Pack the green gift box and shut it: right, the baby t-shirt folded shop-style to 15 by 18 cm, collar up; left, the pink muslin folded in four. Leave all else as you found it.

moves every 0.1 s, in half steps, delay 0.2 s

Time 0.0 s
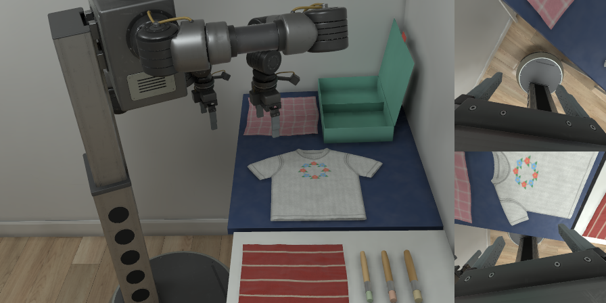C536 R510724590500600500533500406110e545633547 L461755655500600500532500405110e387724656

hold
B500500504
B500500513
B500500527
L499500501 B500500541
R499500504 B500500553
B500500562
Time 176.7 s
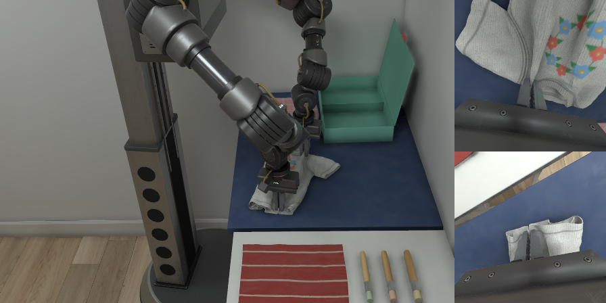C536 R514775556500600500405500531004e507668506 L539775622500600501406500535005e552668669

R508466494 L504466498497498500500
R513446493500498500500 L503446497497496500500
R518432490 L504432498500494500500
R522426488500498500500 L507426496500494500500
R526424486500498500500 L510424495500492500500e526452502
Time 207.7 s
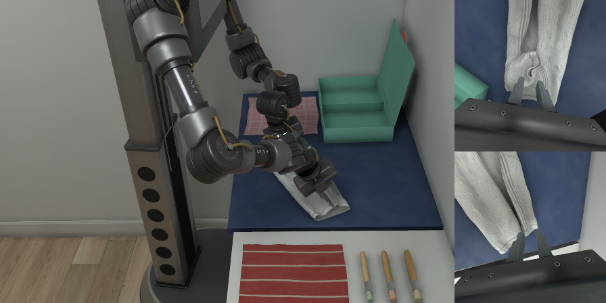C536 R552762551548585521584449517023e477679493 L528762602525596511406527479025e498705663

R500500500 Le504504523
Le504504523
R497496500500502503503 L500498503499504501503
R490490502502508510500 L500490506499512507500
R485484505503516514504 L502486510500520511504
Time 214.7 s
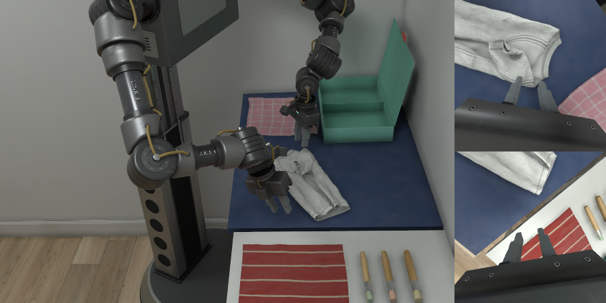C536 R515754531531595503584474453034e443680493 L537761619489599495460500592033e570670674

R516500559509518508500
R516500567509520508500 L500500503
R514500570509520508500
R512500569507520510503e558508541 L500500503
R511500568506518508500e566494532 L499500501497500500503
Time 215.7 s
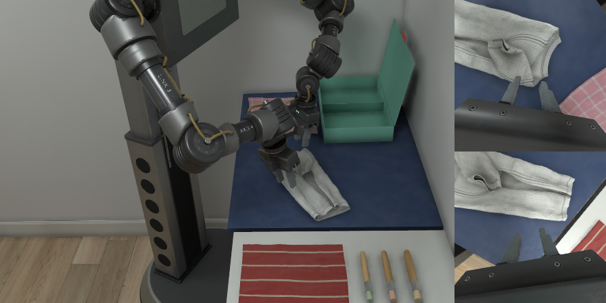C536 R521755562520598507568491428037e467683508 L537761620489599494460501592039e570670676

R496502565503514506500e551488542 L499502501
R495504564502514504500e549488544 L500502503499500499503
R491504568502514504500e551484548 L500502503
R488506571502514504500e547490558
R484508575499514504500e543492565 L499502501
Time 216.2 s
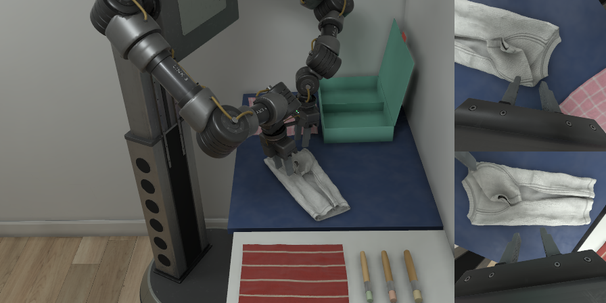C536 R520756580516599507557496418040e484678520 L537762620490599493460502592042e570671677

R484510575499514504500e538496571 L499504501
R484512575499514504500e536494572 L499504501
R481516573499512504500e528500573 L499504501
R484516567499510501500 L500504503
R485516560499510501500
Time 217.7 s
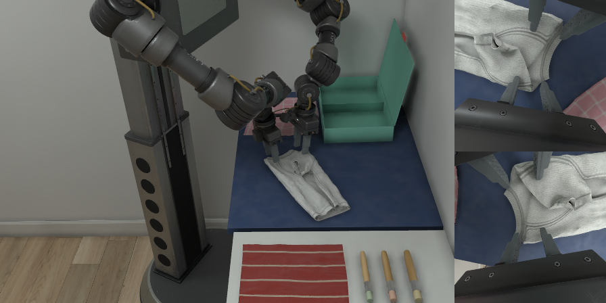C536 R513771613512599502540497408040e491683553 L537771622489599493460502592042e567675678

hold
hold
L500500500
R500500500500502500500
hold
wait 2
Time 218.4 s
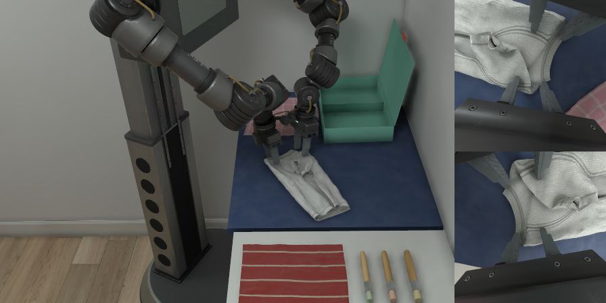C536 R513772613513599502540497408040e491683554 L536772621490599493460502592042e566675677

R500504500 L500504500
R500506500 L499506499
R500506500 L497506500
R500504500 L497504500
R500504500 L500506500
R500506500 L500506500
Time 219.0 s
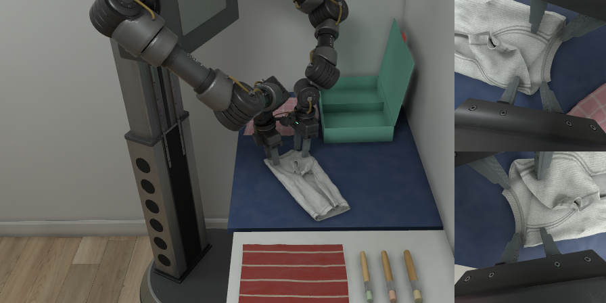C536 R513773613512599502539497408040e490684554 L536773621489599493460502592042e566676677

R500506500 L500506500
R500506500 L499506499
R500504500
R501506499500500500494 L499504499500500500494
L500506500
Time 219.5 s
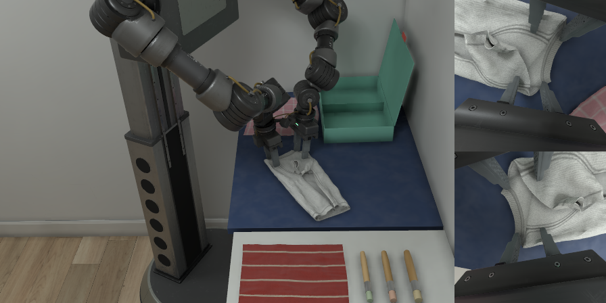C536 R513775613512599502539497408040e490684554 L536774621489599493460502592042e565676677

L500506500
R500504500
R500504500501500501496 L499506501500500500497
hold
R500506500 L500504503
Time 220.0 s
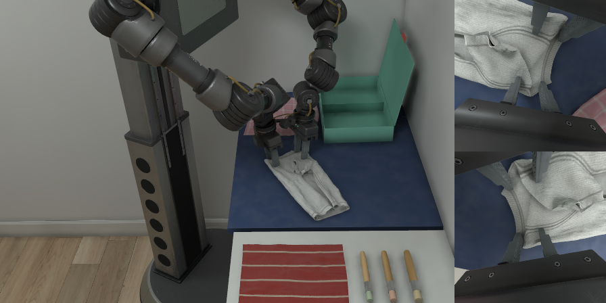C536 R513775613513599502540497408035e490684554 L536775621490599493460503592036e565677677

hold
R500504500500500500496 L500506503501500501495
hold
hold
hold
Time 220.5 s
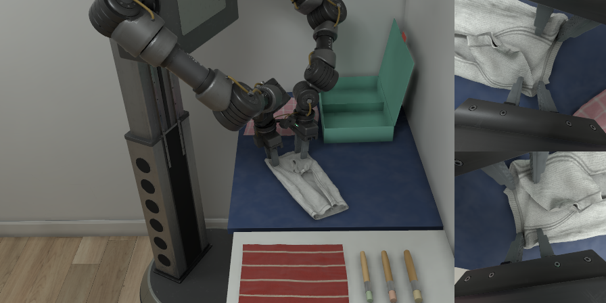C536 R513775613512599502540497408027e490684555 L536775621490599492460503592029e565677678

R500506500501500501495 L500506503501500501496
hold
R500504500
hold
R500504500500500500496 L499504504503500500495
hold
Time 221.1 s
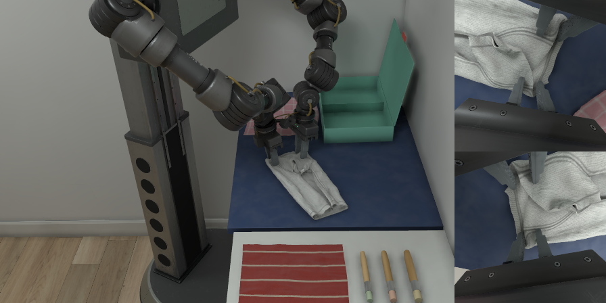C536 R513775613512599502540497408023e490684555 L536775621490599492460503592025e565677678

R499506501 L499506501
hold
R500504500501500499495 L500506503501500501496
hold
R500506500501500501500
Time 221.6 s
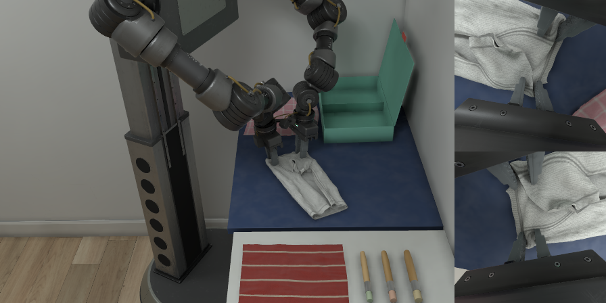C536 R513775613512599502540497408015e490684555 L536775621490599492460503592018e565677677

hold
R500506500500500500495 L500506503501502501495
R500504500500500500500
hold
R499506499
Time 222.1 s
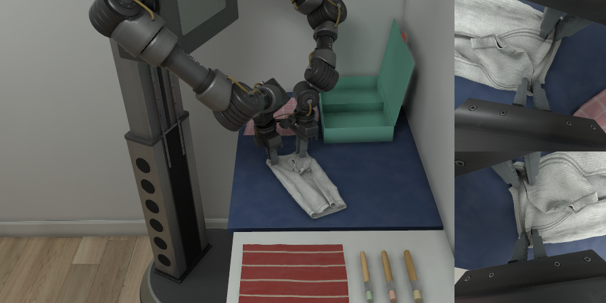C536 R514775613513599502540497408011e490684554 L536775621490599492460503592013e565677677

R499506499500500500497 L499504504501500501497
L499506504501500501497
hold
hold
R500504500501500501497 L500506503501500499497
L500506503501500499497
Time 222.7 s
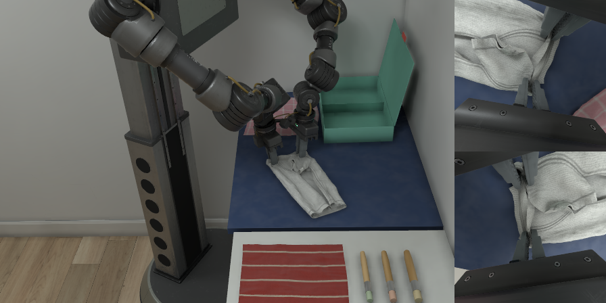C536 R513775613513599502540497408008e490684554 L536775621489599492461503592010e565677677

R499506499500500500503 L500506503501500501500
hold
R499506499500500500495
hold
hold
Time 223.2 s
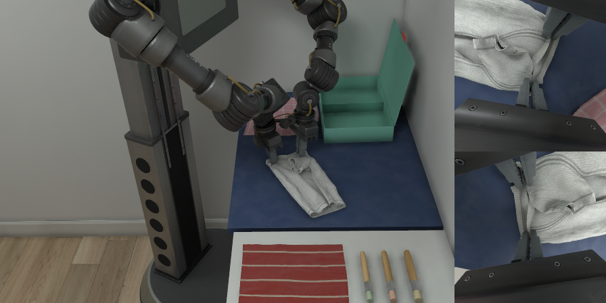C536 R513775613513599502540497408005e490684554 L536775621490599493461503592006e565677677

hold
L500504503
hold
L500506503
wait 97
R500500500 L500502503
R501494499 L500496503
R501482499501500501500 L501484501
R500470497 L500472500503500500495
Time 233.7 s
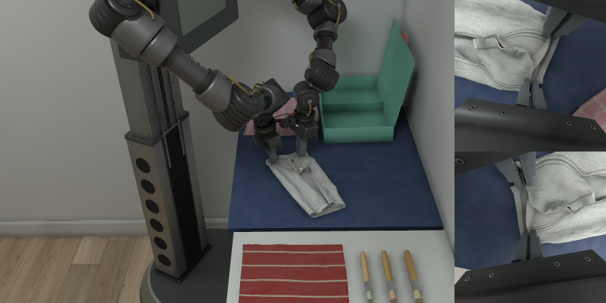C536 R513774613513599503540497408003e490684554 L536774621489599493461503592006e565677677

R500460500501500501500 L501460499503498500500
R500456500503500503500 L499456499
R500454500 L500454500503500500500
R500454500e515482495 L500454500
R501454499501500501500e525470494 L501454496503500503500
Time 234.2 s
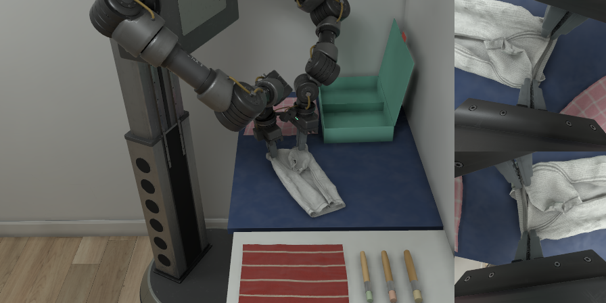C536 R514767613512599504540499408003e491683552 L536767621489599494460501592003e568674677

R503452494503500503500e532460489 L503452491
R507452484e536454482 L505452486504500501500
R509452478503500503500e536450476 L508452480e524464462
R512456473e534448469 L509454473504500501500e530454454
R513460468503500503500e532448466 L512460470e528450450
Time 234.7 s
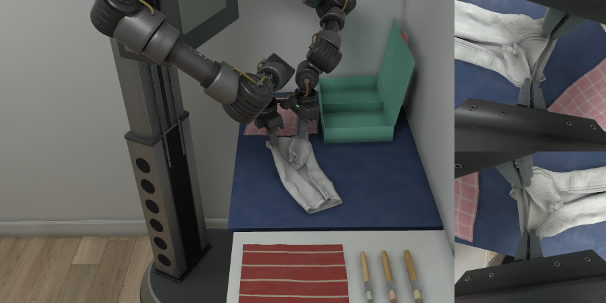C536 R514754612511599506540501408003e498675549 L537755620489599496460499592003e572668674

R515470467503500503500e524450462 L513470466503500503500e521454448
R514478464504500501500e519454460 L516478463503500503500e513464452
R517484456504500501500e508464450 L520482456506502503500e508470447
R520486450506500503500 L521486451506502503500e507466440
R521488448506500503500 L521488448504500501500e502470439
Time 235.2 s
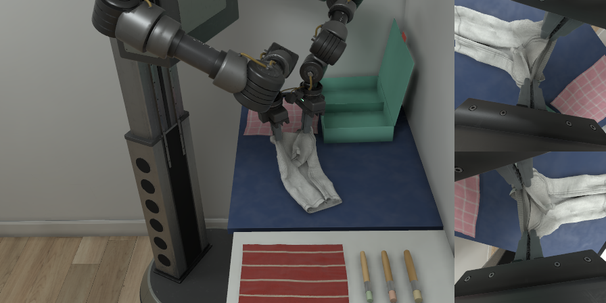C536 R518745604509599509540504408003e505662540 L540745612487599499460496591003e578656661

R518492451504500501500 L518494451504500501500e497480448
R514498464 L513496463
R509500478501500501500 L508498477
R503500491 L503500491500500500500
L501500499
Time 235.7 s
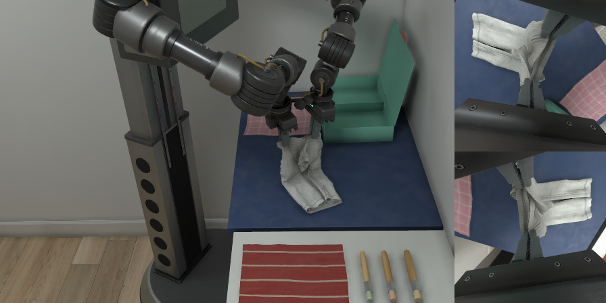C536 R523743591508599512540508409003e503657526 L545743599486599503461491592003e578650647

R500500500
hold
hold
hold
hold
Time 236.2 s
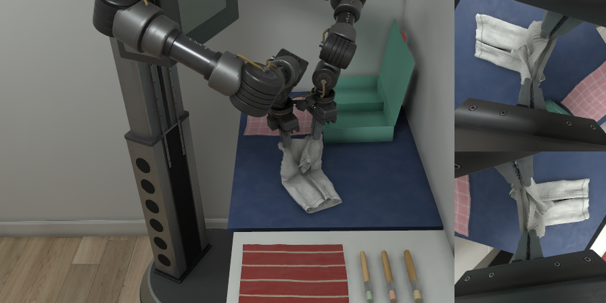C536 R523743591507599513540509409003e503657526 L545743599486599503461491592003e578650647

hold
hold
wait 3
R501500496 L501500496
R504500490503500500500 L504500490501498501500
R508502480 L509502478504500501500
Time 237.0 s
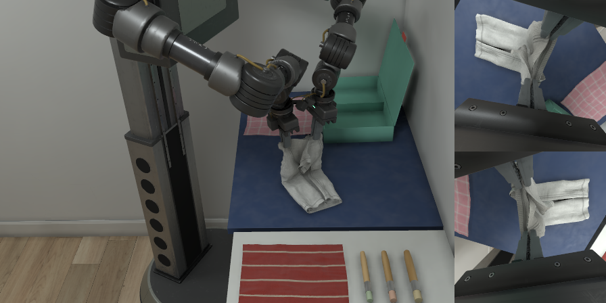C536 R523743591507599513540509409003e503657526 L545743599486599503461491592003e578650647

R512506470504500501500 L515504470504500501500
R517510461504500501500 L517508461504500501500
R518512457504500501500 L518512457504500501500
R519514460504498501500 L518514457504502501500
R519518460504498501500 L520516458504502501500
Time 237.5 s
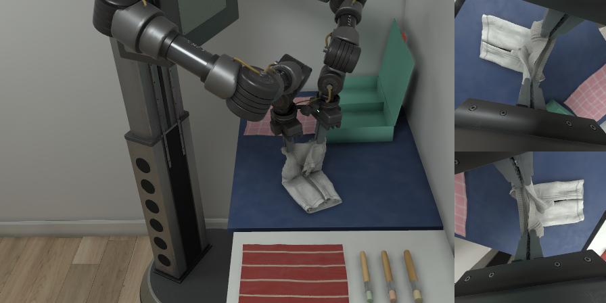C536 R526744584506599516540512409003e499657519 L548744592484598506460488591003e575650638

R517524458504500501500 L519522460
R517530458504500501500 L517530458503500500500
R517536458504500501500 L519536460503500500500
R517540461 L517540461504500501500
R514542464503500500500 L516544466
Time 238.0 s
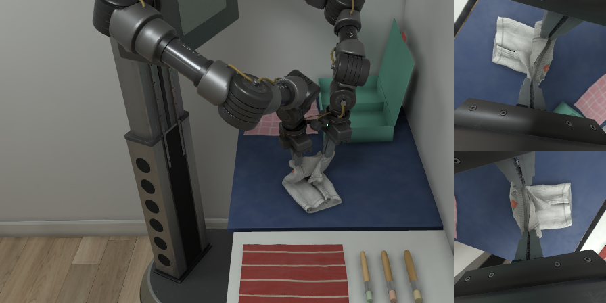C536 R530749574505598519540515410003e496658514 L553749582483598509462484591003e569652628

R512542470503500500500 L512544470503500500500
R511544474504500501500 L512546476503500500500
R511544480e498514511 L511546480504500501500
R508538483501500501500 L508540486e396536432
R504532487501500501500 L508532483e415532456
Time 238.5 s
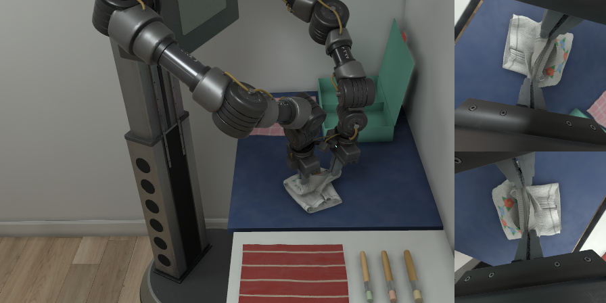C536 R534760566504597522540519410003e492662513 L556761574481597513462481590003e555658612

R503526491503500500500 L508522486e457518482
R503520497 L504514493e496500499
R503512497 L501510501500500500500e516492504
Le513494504
hold
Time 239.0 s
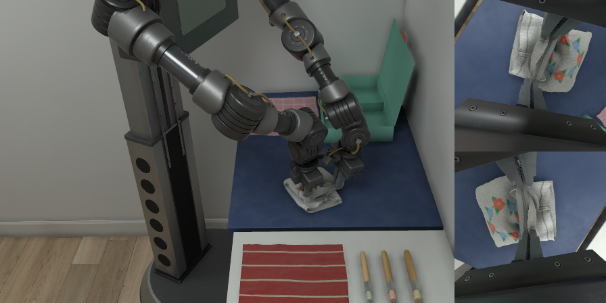C536 R535769562503597524541521411003e492666516 L558768570481597514462480590003e539663603

R499500501501500501500
hold
hold
hold
hold
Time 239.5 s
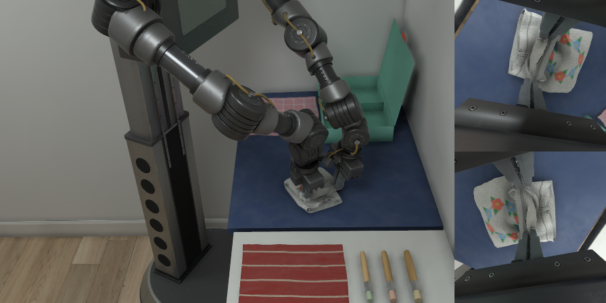C536 R535769562503597524540521411003e492666517 L557769570481597514462480590003e540662603

hold
R500498497497502500500 L503500497499500499500
R503496494493504499500 L504500493497498497500
R507494490490502496500 L505500491493498496500
R509494487487500493500 L508496488486500495500
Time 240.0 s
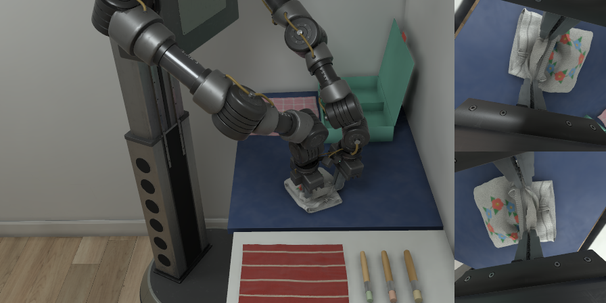C536 R535769562503597524540521411003e492666517 L558769570481597514462480590003e540662603

R509494484484500493500 L511492486484500493500
R509492487484500493500 L511490483484500493500
R507494490486500495500 L507492484487500496500e532496527
R503496491490500496527 L504494490490500496527
R501496493493500496500 L501496496494500497500
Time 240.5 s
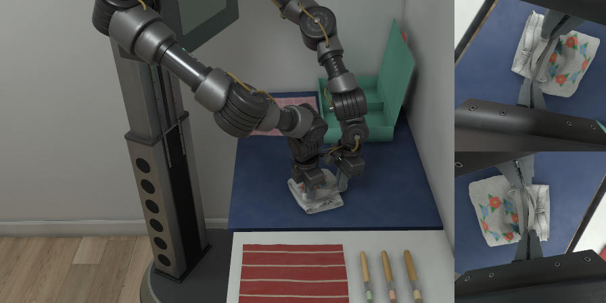C536 R537767559508599512540508409003e493664517 L560768567486599503461491591003e550658609

R500494494494500497540 L501496496496500499540
R500496497496500499500 L501496496496500499533
R501496499496500499500 L501496499494500497500
R501496499496500499500 L500496500
R501496499496500499500 L501496499496500499500
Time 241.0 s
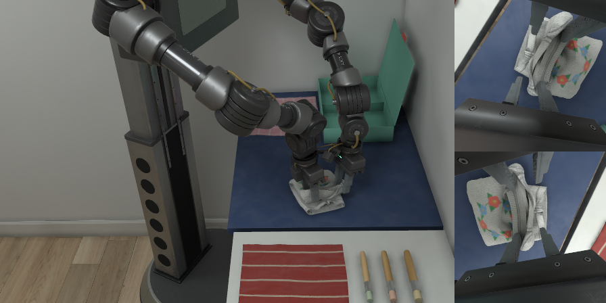C536 R538766557511599505540501408043e494663517 L561766565488599497461498592044e556658614

R501498499496502499500 L500496497496498499500
R500498497496502499500 L500498497496498499500
R500498500497500497500
hold
R500500500
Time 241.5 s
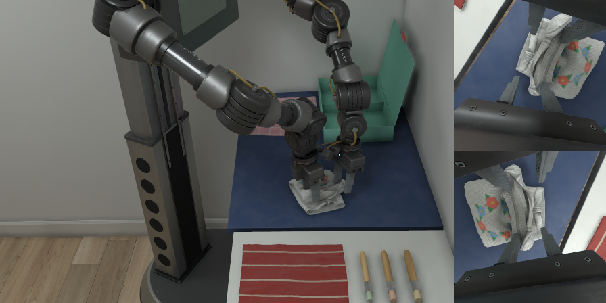C536 R538765557512599501539497408043e495663517 L561766564490599493460502592044e558657616

hold
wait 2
R499500499 L500500500499500499500
R500502497497500500500 L501500499497500497500
R503504491496500499500 L503500494494500497500
R505504489494500497500 L505502489491500497500
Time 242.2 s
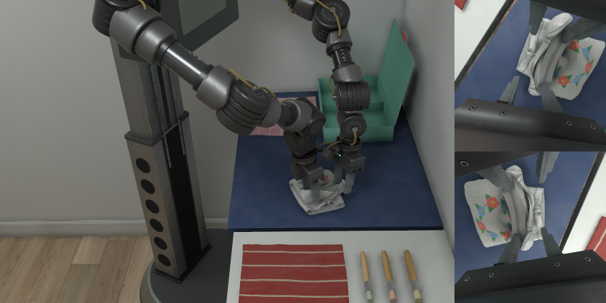C536 R538765557513599501540496408043e495663517 L561766564490599493460503592044e558657616

R508504480493500496500 L508504483490500496500
R509504476491500497500 L509504476490500496500
R513504468490502496500 L512502470489500495500
R516504466489502495500 L513502466489500495500
R516504466489500495500 L516504466489500495500
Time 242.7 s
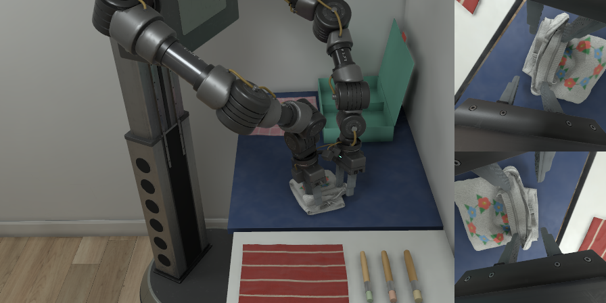C536 R539766553515599496539490409043e495663518 L562766561493599486460510591044e559658618

R513502468490500496500 L515504467490500496500
R513502471490500496500e506492503 L513504471491498495500
R511502477493500496500 L509502476493498496500
R507502484494500497500 L507500484
R504500490 L504500490497500500500
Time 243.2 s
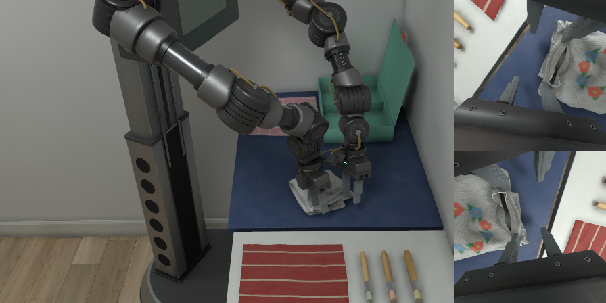C536 R543767545518597487538481410043e496662518 L566767552497597477460520590044e556660615

R501500496
hold
hold
hold
R501500499499500499500 L501500499499502499500
